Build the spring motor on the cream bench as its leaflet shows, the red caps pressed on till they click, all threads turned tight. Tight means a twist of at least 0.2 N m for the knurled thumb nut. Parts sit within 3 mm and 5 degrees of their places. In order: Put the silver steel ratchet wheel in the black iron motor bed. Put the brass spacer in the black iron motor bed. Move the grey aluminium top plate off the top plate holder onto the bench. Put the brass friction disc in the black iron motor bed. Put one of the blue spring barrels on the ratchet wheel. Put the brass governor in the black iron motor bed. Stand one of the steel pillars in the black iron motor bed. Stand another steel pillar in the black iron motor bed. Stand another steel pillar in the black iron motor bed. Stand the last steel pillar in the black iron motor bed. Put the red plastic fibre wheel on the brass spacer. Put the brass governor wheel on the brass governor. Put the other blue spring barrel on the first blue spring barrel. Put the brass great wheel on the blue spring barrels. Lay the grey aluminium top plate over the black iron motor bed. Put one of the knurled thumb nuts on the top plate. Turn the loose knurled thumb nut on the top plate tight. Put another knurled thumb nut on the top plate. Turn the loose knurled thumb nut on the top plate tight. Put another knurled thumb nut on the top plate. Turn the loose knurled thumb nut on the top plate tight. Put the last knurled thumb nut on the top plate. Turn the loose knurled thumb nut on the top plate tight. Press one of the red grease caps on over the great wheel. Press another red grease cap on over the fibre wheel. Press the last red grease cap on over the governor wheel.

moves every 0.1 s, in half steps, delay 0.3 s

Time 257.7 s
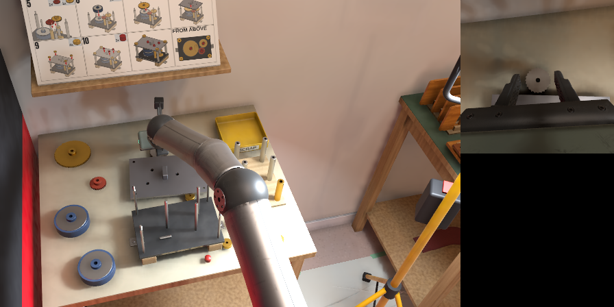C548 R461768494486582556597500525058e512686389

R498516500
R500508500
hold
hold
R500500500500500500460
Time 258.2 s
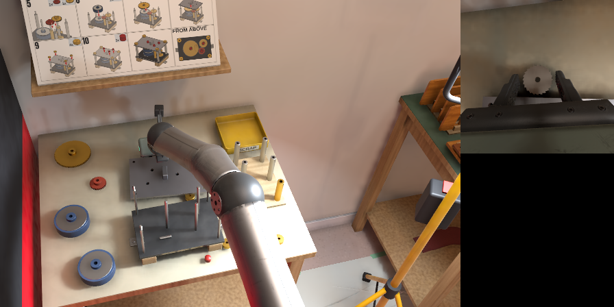C548 R460775494486582555597500524058e511690391

R500500500500500500460
R500500500500500500460
R498500500500500500490
R500500500500500500490
R500500500500500500490
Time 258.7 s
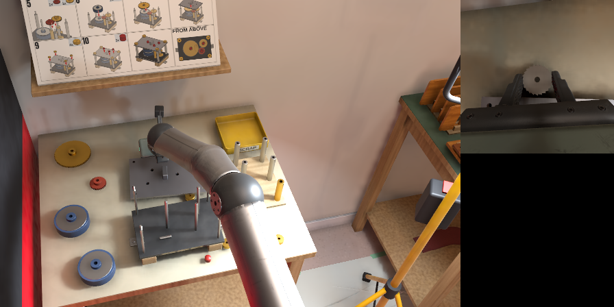C548 R461775494486582555597500524046e511690391

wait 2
R500480500500498500500
R501460496500492500500e523476498
R500442482500470500500e557456499
R501436464500448500500e589448503
R500440447500434502500
R500452439500428502500
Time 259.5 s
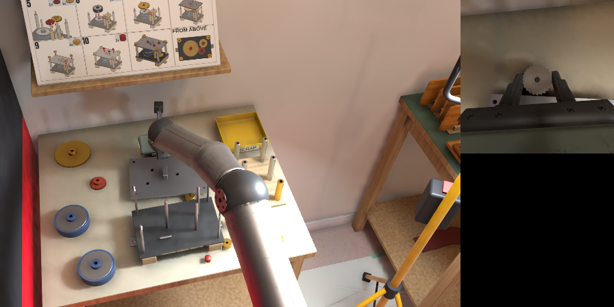C548 R460770493483582554595500530046e513688390

R502460437500426500500
R503462435500426500500
R503466435500426502500
R504470438498426502500
R506472438498426502500
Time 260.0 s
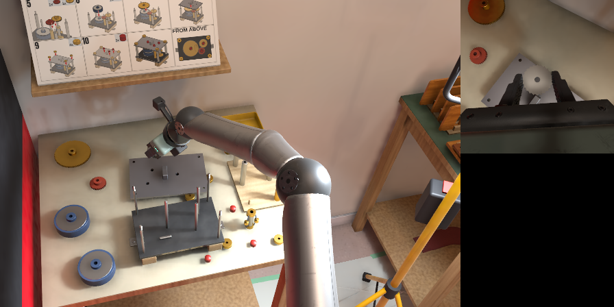C548 R461756478454582534558499581046e541680392

R508474436500426502500
R510474437500426500500
R510474439498426500500e490532510
R510474437498426500500e479530512
R515474436498426500500
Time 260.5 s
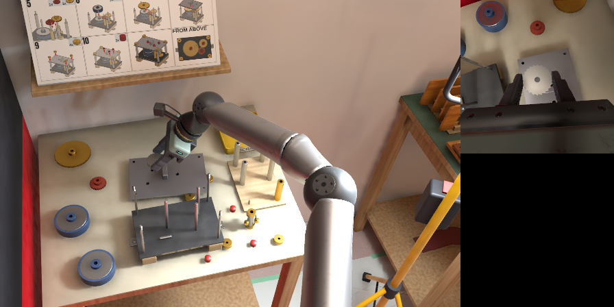C548 R463748462443582500499500600046e555688395

R515474436498426500500
R515472434498426500500
R517472432498428500500
R519470432500430500500
R518472438500438500500
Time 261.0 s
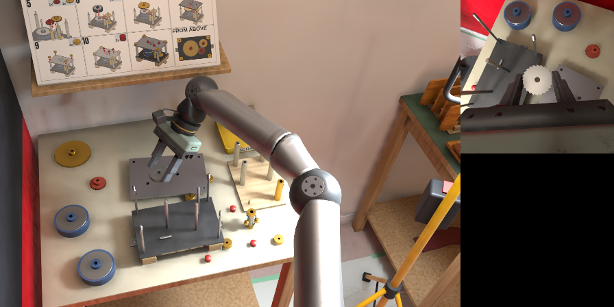C548 R467741445457582463434500575046e549694397

R517476444498448500500
R514484452498460500500e496494499
R510494461498470500500
R506508479498484500500
R501516494500494500500
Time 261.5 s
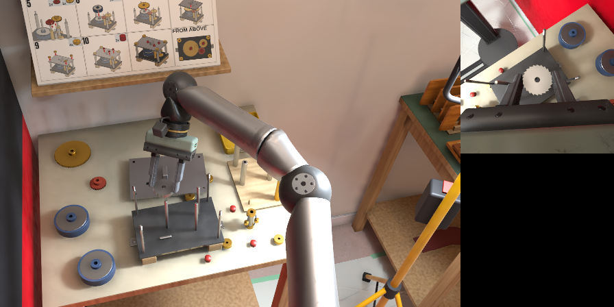C548 R472733427488582444402500521046e544690396

R500512500
R500504500
hold
hold
hold
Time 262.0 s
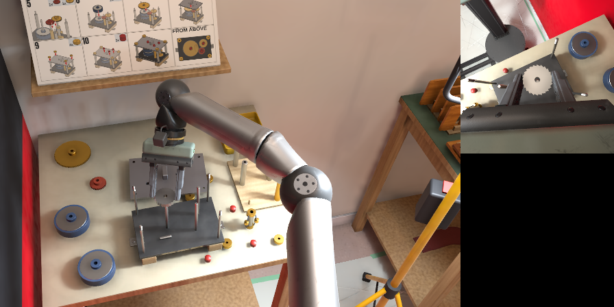C548 R473735423494582443400500510046e544691396

R500502500
R502506502
R502510502
R500510500
R500510500
R500510500
R500510500
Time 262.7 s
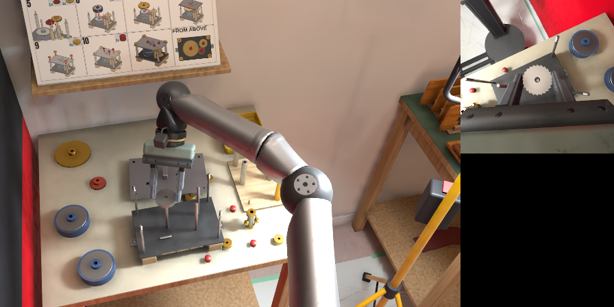C548 R473737423494582443400500510046e544691397

R500508500
R500504500
hold
R500500500
hold
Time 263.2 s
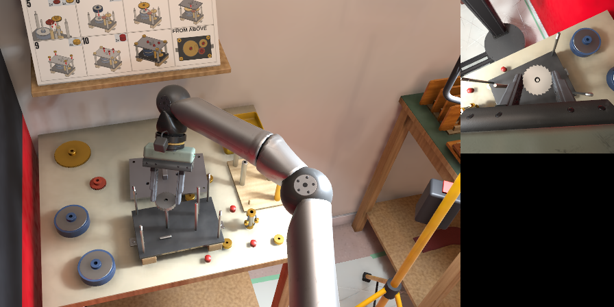C548 R473739423494582443400500510046e545692397

R500502500
R500516500
R500532500
R500546500
R500554500
R500560500
R500560500e504536509
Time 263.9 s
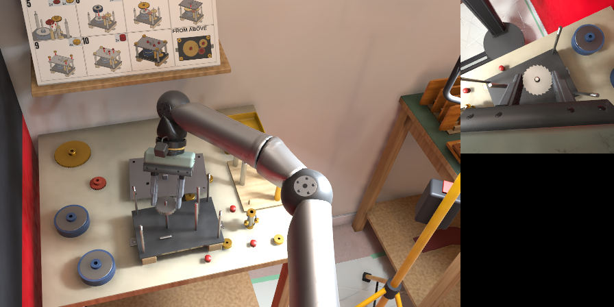C548 R473745423494582443400500510046e545694398

R500556500
R500552500
R500538500
R500524500
R500512500
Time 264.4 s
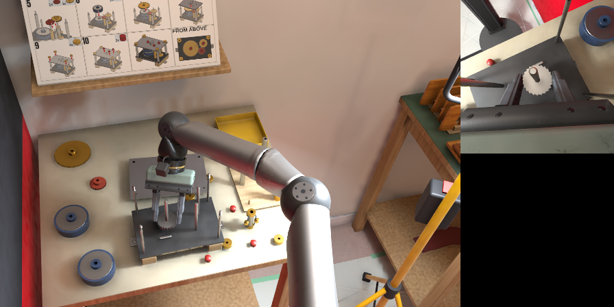C548 R473761423494582443400500510046e546702400

hold
hold
R500502500500500500510
R500502500500500500507
hold
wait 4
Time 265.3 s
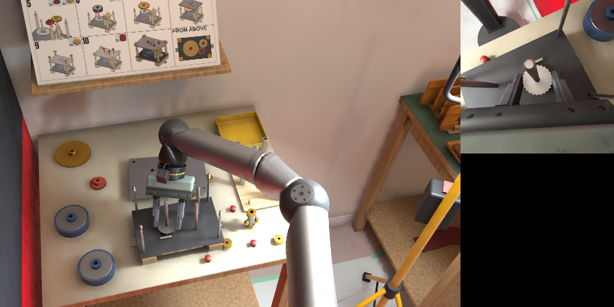C548 R473766423494582443400500510046e546705400

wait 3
R500482500
R500462500
R500436500
R500416500
R500408500
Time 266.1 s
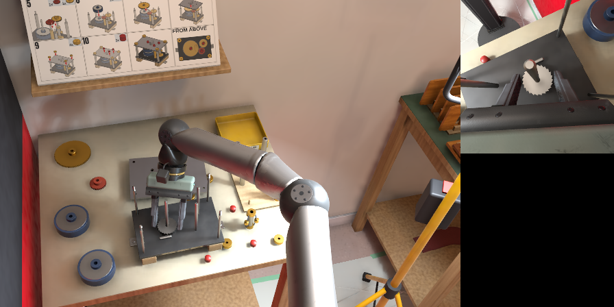C548 R473764423494582443400500510053e546704400

R500412500e494466491
R504426501
R513444505502502498477
R537464518507506497500
R566482529513508498500
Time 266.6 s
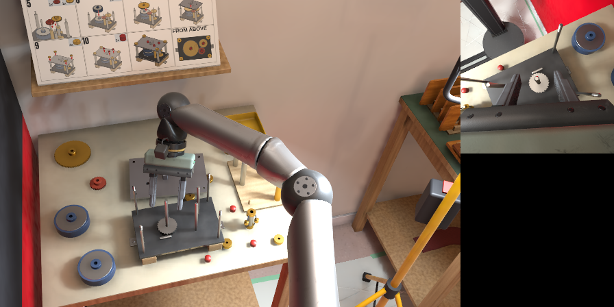C548 R473743423494582443401500510053e545694397

R590496540519510498500
R603504545523512496500e584476478
R607512548525516495500e587480472
R609516548528516493500e582476467
R609518548528516491500e574478464
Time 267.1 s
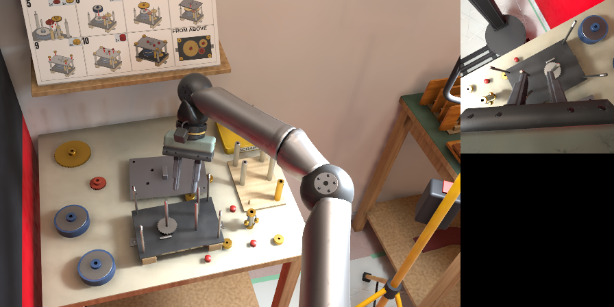C548 R484734428493586450401500515030e555685394

R608518550528518491500
R608520550528516491500
R607520546526514491500
R598522542522514490500e546496472
R586526537518512491500
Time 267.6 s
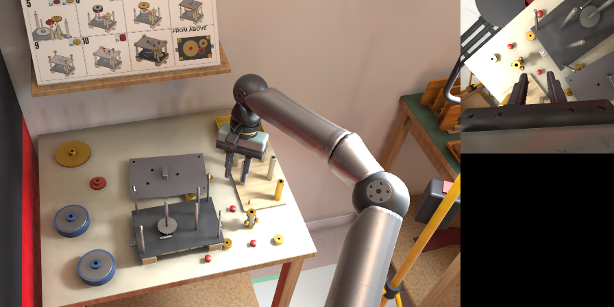C548 R517738443493597478405500532030e577680385

R566530529513508494500
R547532519509506496500
R524530511505502497500
R507524504502500498500
hold
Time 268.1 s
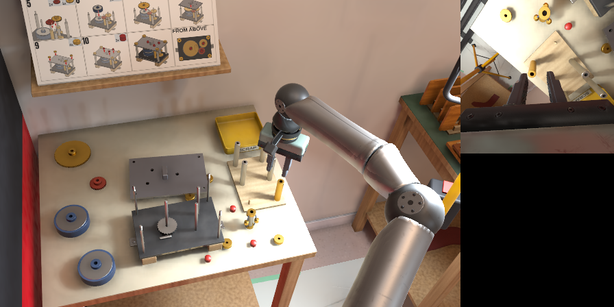C548 R542745454499600497409500542030e589679378

hold
R500500500
hold
R500504500
R498514500
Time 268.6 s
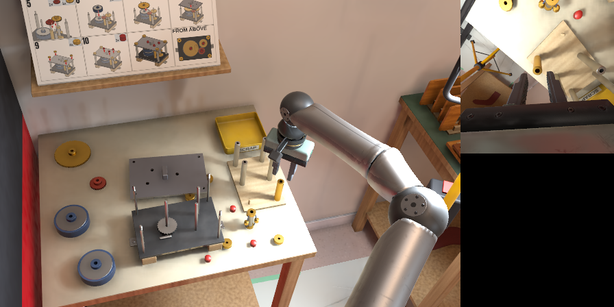C548 R545750455500600500410500543030e590680378

R498526498
R498536498e507518505
R500540500e507520505
R500534500e505516505
R500522500e504510503
R500510500e502506500
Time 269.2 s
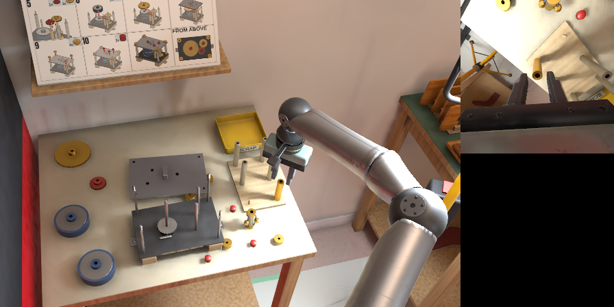C548 R545755455500600500410500543030e591682379

hold
R500500500500502500470
R500500500
hold
hold
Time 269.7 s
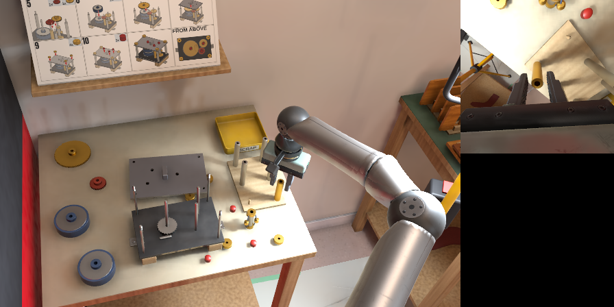C548 R545761455500600500410500543030e592685379

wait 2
R500484500
R498468500
R494462497
R487464491
R463460479
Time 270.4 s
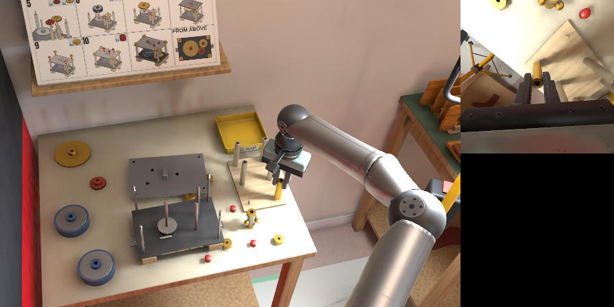C548 R545759455500600500410500544017e592684379

R439454466e483468493
R421448454e477462491
R412442448e469458492
R405436445e463456493
R403436444e458458494
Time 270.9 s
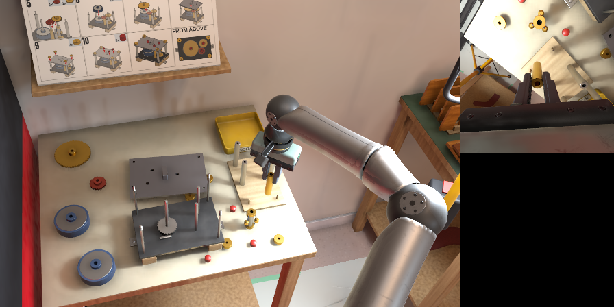C548 R535747449500600500410500544017e589677377

R405438445e454460493
R406442447e452464495
R416448453e454470495
R427456457e460476496
R439468466
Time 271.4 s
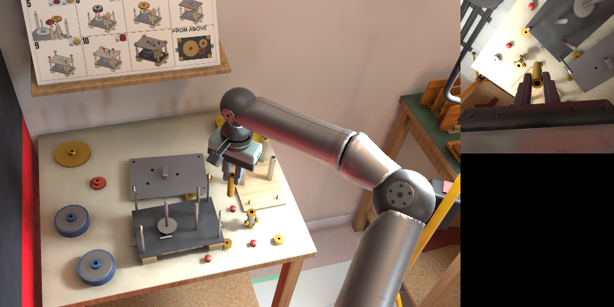C548 R509730433500600500410500544017e578665375

R454482475
R474498485
R491510494
R498510500
R500504500
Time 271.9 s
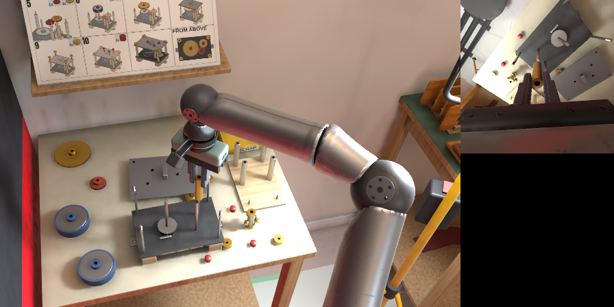C548 R492721424500600500410500544017e567659374

hold
R500500500
hold
R500504500
R502506500500498500500
R500508500
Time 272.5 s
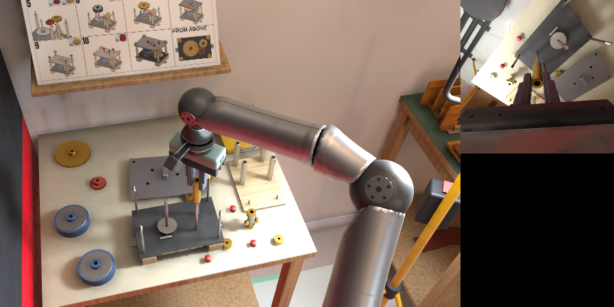C548 R491723423500600500410500544017e567659374

R500510500
R500510500
R500510500
R500510500
R500508500
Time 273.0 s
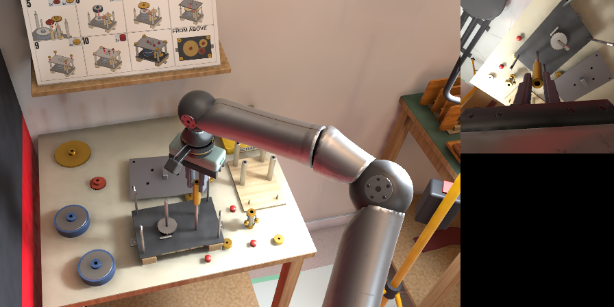C548 R491725423500600500410500543017e567660375

R500504500
hold
hold
R500516500
R500534500
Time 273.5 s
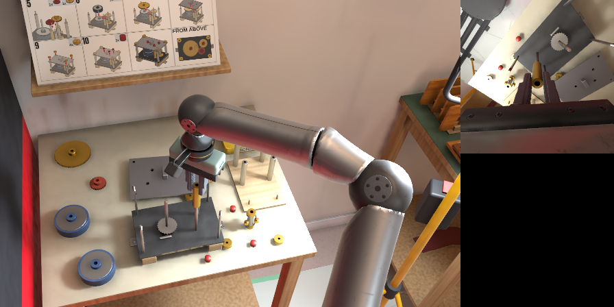C548 R491727423500600500410500543017e567660375

R500548500e506518513
R500554500502500500500e507522516
R502560500
R500560500
R500556500
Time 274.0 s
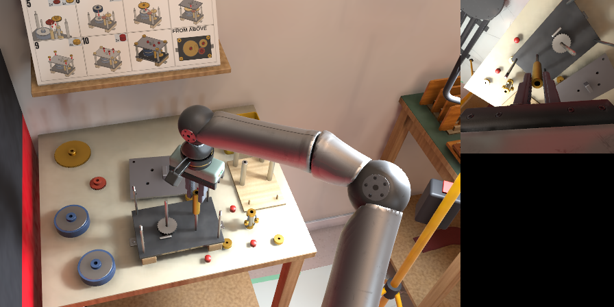C548 R491735423500600500410500543017e568663377

R500550500
R500538500
R500524500
hold
R500502500
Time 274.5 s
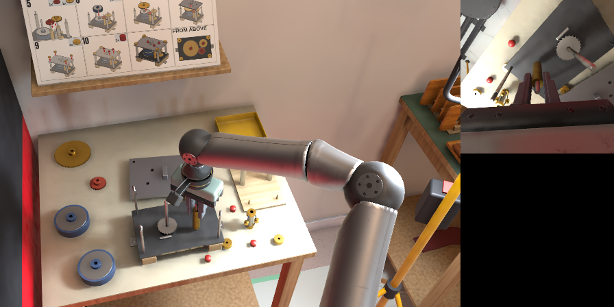C548 R491751423500600500410500543017e568668381

hold
hold
R500502500500500500510
R500502500500500500508
hold
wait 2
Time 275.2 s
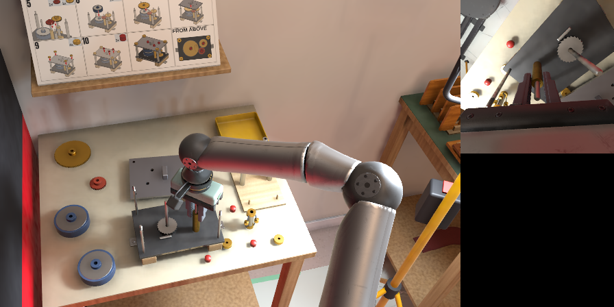C548 R491753423500600500410500543018e568669382

hold
hold
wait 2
R500482500
R500462500e504490493
R500442500e505484487
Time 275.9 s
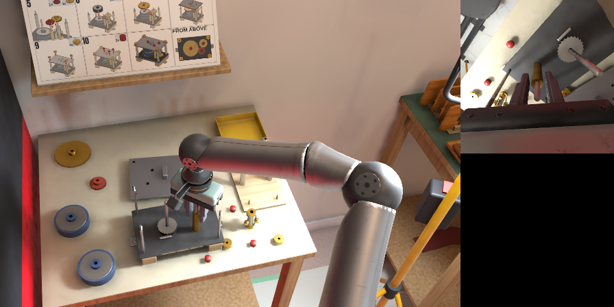C548 R491753423500600500410500543025e568669382

R500434502
R496440509502498498500
R489456524507494497500
R475482552513484494500
R462504580520476490500
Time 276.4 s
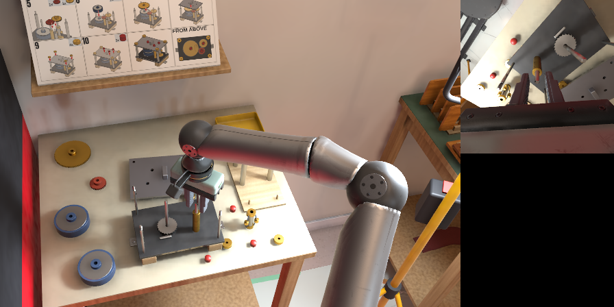C548 R491744423500600500410500543025e568665379

R454520599529468489500e442532537
R449528606536462491500e448536535
R448538610540460494500e455536530
R447544606542460496500e464538528
R453550593537464499500e475542526
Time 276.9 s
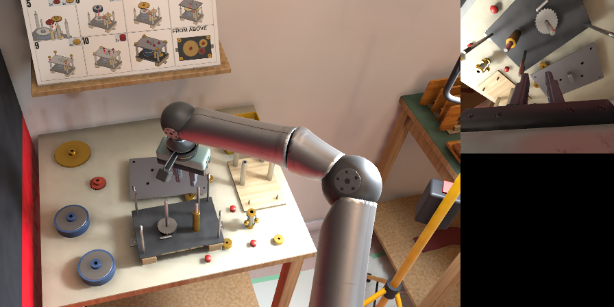C548 R483738440505599517404500526025e557668384

R461554576530468502500e483542523
R472554551524476503500e495534517
R484550529518484503500e499528514
R493540513510492502500e502520509
R497528504504496501500
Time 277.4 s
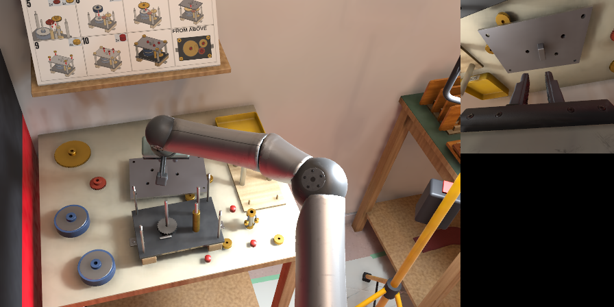C548 R470750467496588548400500492025e547679392

R498516500502498500500
R500506500
hold
hold
R500514500
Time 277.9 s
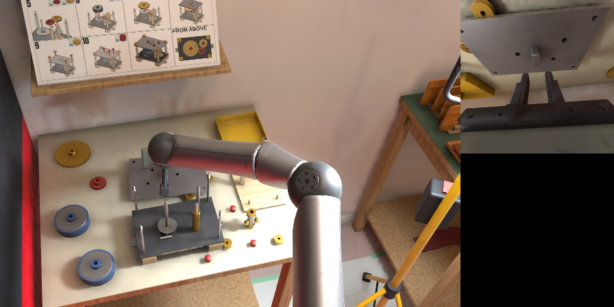C548 R468760471491583555401500484025e547684394

R500528500
R500536500
R500536500
R500532500
R500522498
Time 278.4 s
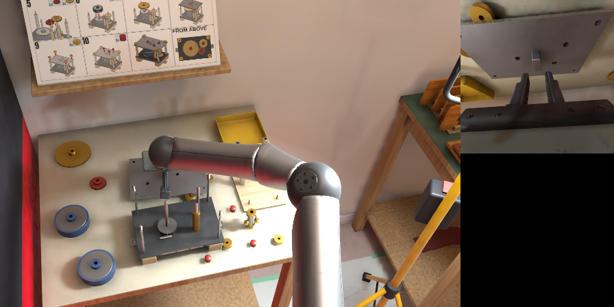C548 R468762471491583555401500484025e547685394

R500512498
Re504508503
hold
R502500500500502500500
R500500500
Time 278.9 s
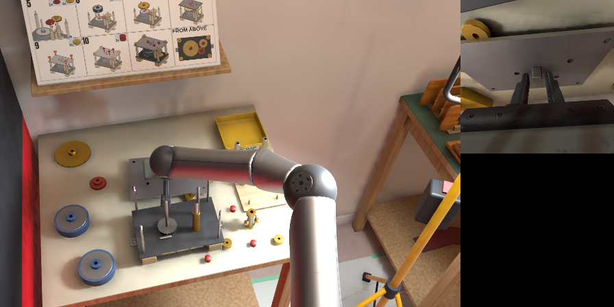C548 R468770470491583555401500484025e546688396

R500500500500500500475
R500500500
hold
hold
hold
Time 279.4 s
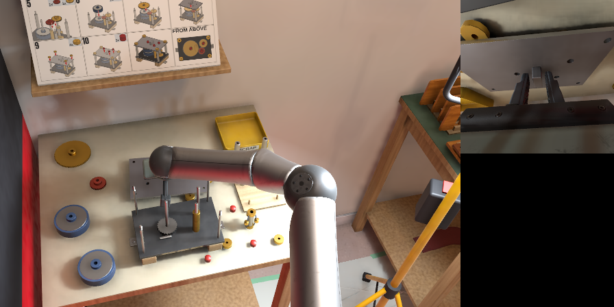C548 R468770471491583555401500484014e546689396

hold
R500488508
R502476523
R502470551
R505468576502498500500
R507474599502496500500e473546515
R507478607e456564518
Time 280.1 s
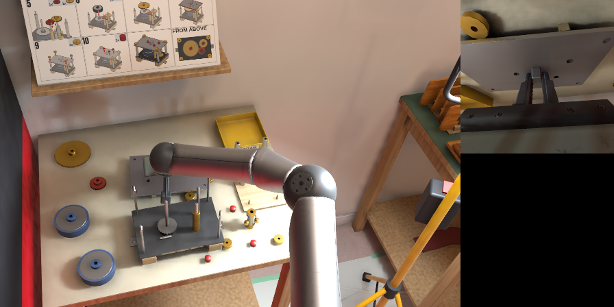C548 R468768473491583555401500484014e546689396

R508494604502498500500
R505508589
R504524564
R502534539
R502530519502498498500
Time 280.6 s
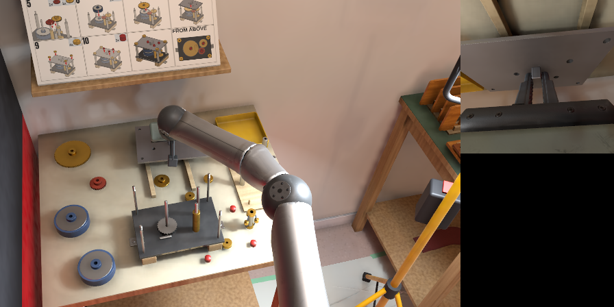C548 R469763496490583554402500482014e535703399

R501522506
hold
R498500500
R500496500
hold
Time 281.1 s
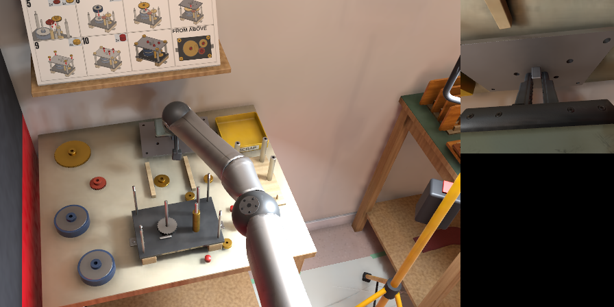C548 R470772509489583555402500481014e523715399

R500498500
R500504500
R500512502
R500508502
hold
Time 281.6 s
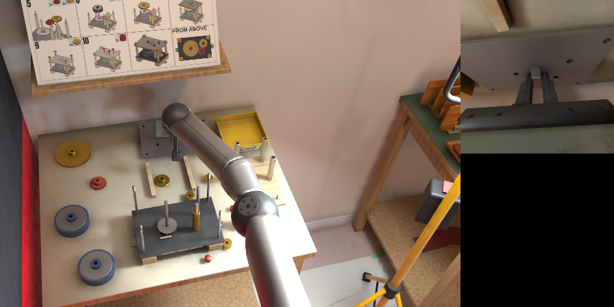C548 R470772509489583555402500481014e522716399

hold
R500498500
hold
hold
hold
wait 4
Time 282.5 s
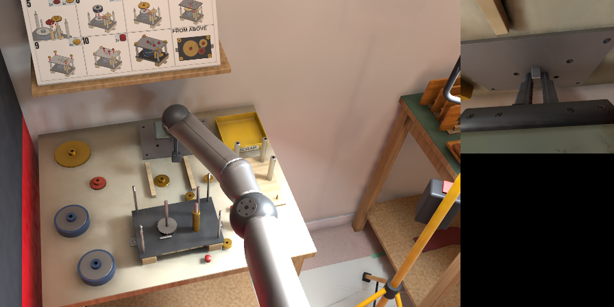C548 R470774509489583555402500481014e522717399

R500500500500500500510
hold
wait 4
R500488500
R500474498500502500500
R500466492500508500500
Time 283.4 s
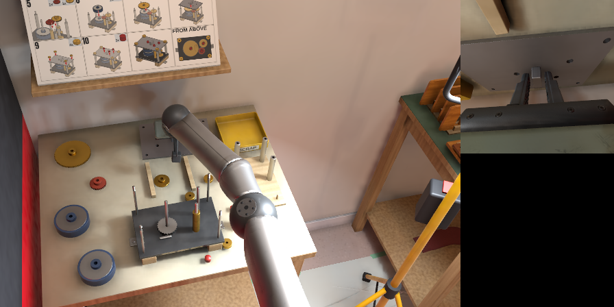C548 R470774509489583555402500481024e521717399

R498468481498516502508
R497476465496532501500
R496484448494546499500
R494488440494556499500
R496492438494564501500
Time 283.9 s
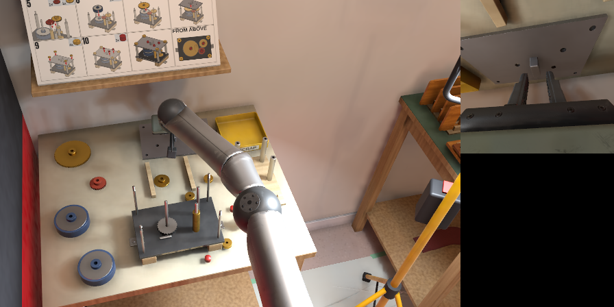C548 R470766506494583555400499490032e523711399

R496494436493566503500e453494489
R494496436491566502500e452510486
R494496436493566503500
R492498435493564503500
R492500437493558505500
